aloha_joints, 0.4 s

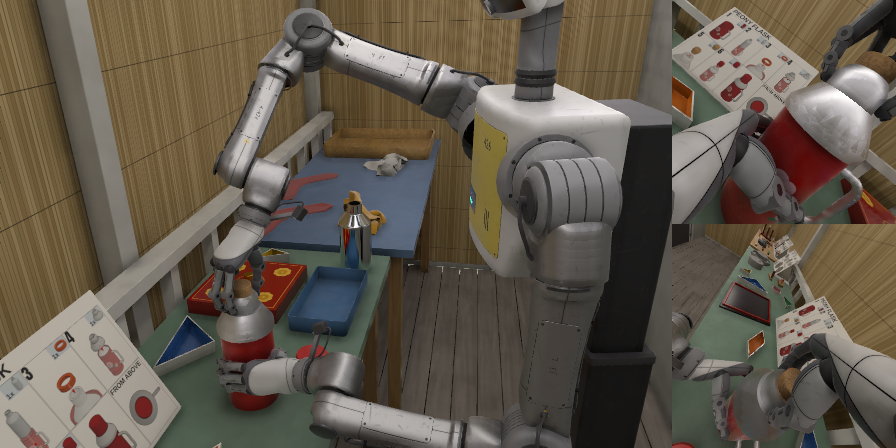R joints 111 37 -123 98 -97 13 -138, 578 16 232, 0 -1 -100, 62 79 -1, 54, tips 13 15 134, 26 84 135, 7 86 136, -12 46 60. L joints -1 9 -17 97 -150 19 -124, 580 12 91, 44 -85 -30, -89 -46 0, 98, tips 10 5 133, 25 -110 133, 7 -109 136, -10 -109 132. Torso joints 778. Base. Camera 365 926 773, 3 -92 -39, -100 -1 -4
[-0.023, 0.155, -0.294, 1.699, -2.617, 0.327, -2.157, 0.95, 0.010, 0.005, 0.133, 0.025, -0.110, 0.133, 0.007, -0.109, 0.136, -0.010, -0.109, 0.132, 1.943, 0.642, -2.150, 1.715, -1.687, 0.233, -2.417, 0.52, 0.013, 0.015, 0.134, 0.026, 0.084, 0.135, 0.007, 0.086, 0.136, -0.012, 0.046, 0.060, 0.778, 0.000, 0.000, 0.000]

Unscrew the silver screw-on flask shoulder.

[-0.023, 0.159, -0.294, 1.704, -2.613, 0.333, -2.157, 0.80, -0.003, -0.024, 0.134, 0.026, -0.103, 0.135, 0.007, -0.094, 0.137, -0.010, -0.099, 0.133, 1.696, 0.768, -1.870, 1.680, -1.480, 0.401, -2.968, 0.38, 0.015, 0.052, 0.125, 0.024, 0.065, 0.132, 0.006, 0.067, 0.130, -0.012, 0.046, 0.060, 0.778, 0.000, 0.000, 0.000]
